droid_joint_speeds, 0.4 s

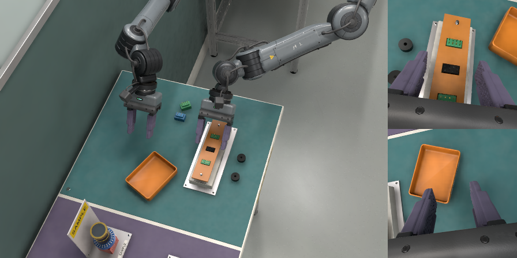R joints 12 28 8 95 -56 -62 -116, 580 -419 137, 57 -10 -81, -18 -98 0, 48. L joints 45 -15 -85 54 9 -60 -109, 562 -218 81, 75 -13 -65, -17 -99 0, 68. Torso joints 549. Base. Camera 1259 -64 1302, -51 -15 -85, -15 98 -8

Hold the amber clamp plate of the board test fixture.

[0.00, 0.00, 0.00, 0.00, 0.00, 0.00, 0.00, 0.49, -0.01, -0.15, -0.03, -0.38, -0.02, 0.21, 0.05, 0.60, 0.000, 0.000, 0.000, 0.000]
